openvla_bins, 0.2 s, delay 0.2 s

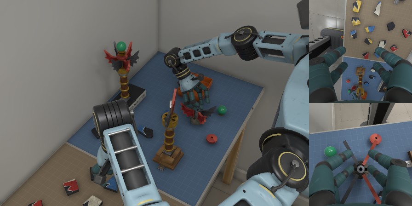R 189 5 1455, 50 83 22, -63 53 -57, 29, tips 19 -23 131, 19 23 131, -19 22 131, -19 -22 131. L -85 191 872, 0 73 69, -93 -25 27, 56, tips 18 36 131, 19 -36 131, -19 -36 131, -19 36 131. Base. Camera 1107, 0 -73 -68

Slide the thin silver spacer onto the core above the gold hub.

128 130 130 129 128 129 67 128 128 128 128 128 128 128 128 128 128 128 128 128 128 128 128 128 128 128 128 128 128 128 128 128 128 128 128 128 128 128 128 128 128
